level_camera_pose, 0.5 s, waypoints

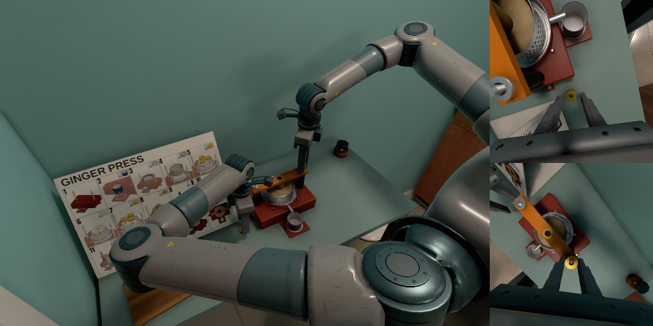R 171 676 709, 0 100 0, 40 0 92, 32. L -39 796 556, 1 100 0, 25 0 -97, 46. Base. Camera 841, -3 68 73, 100 4 0
R543669427500600500540500592032 L490699389501600500525500403046 B500500500

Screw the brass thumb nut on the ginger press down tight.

R543669427500600500600500497027
